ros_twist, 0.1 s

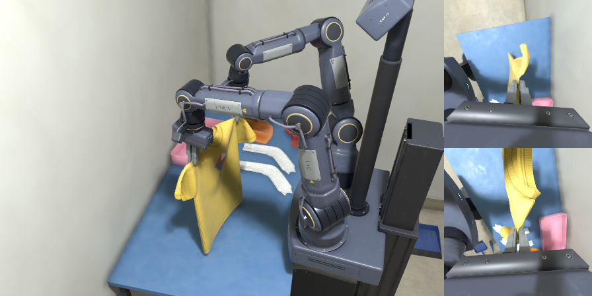R 414 -59 428, 9 -4 -100, 99 -13 9, 5. L 458 198 427, 8 -3 -100, 99 -13 9, 5. Base. Camera 28 1018 1159, 30 -74 -60, -93 -36 -3

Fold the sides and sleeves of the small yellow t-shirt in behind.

right_twist: {linear: {x: -0.052, y: -0.052, z: 0.003}, angular: {x: -0.05, y: -0.18, z: -0.39}}
right_gripper: {position: 0.007}
left_twist: {linear: {x: 0.075, y: -0.082, z: 0.002}, angular: {x: -0.03, y: -0.15, z: -0.51}}
left_gripper: {position: 0.007}
cmd_vel: {linear: {x: 0.000, y: 0.000}, angular: {z: 0.00}}
